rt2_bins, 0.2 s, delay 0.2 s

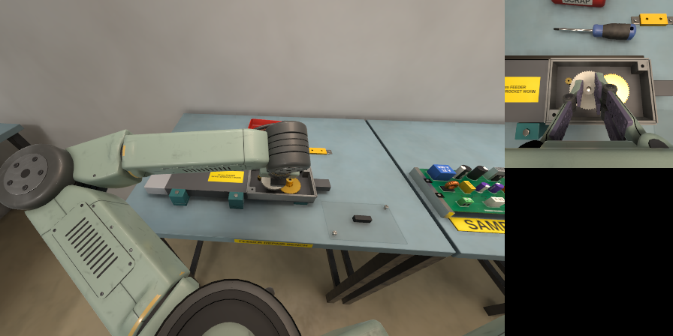R 565 -191 69, 52 -20 -83, -36 -93 0, 19. Base. Head -17 45. Camera 234 -24 458, 68 -21 -71, -29 -96 0

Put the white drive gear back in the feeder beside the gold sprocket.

0 128 128 124 128 128 128 255 128 128 128 128 128
